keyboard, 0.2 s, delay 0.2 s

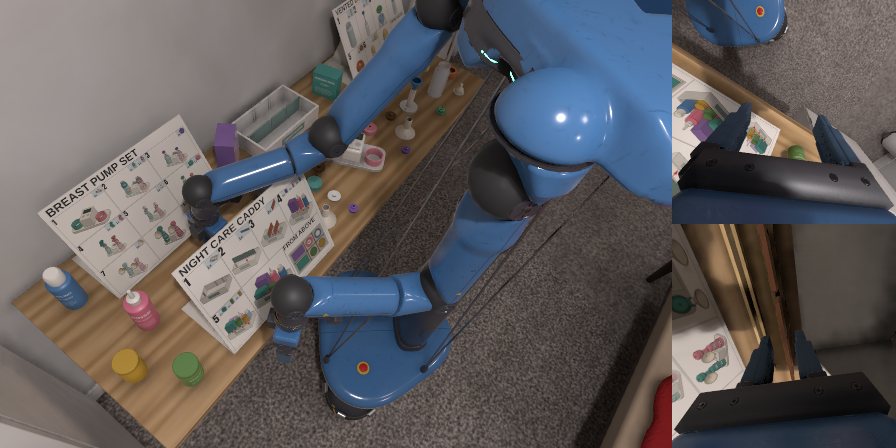R -222 1030 597, 1 100 0, 81 0 -59, 31. L -3 948 318, 0 100 0, -19 0 -98, 84. Base. Camera 1131, 9 83 55, 99 -10 0

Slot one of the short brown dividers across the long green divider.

-
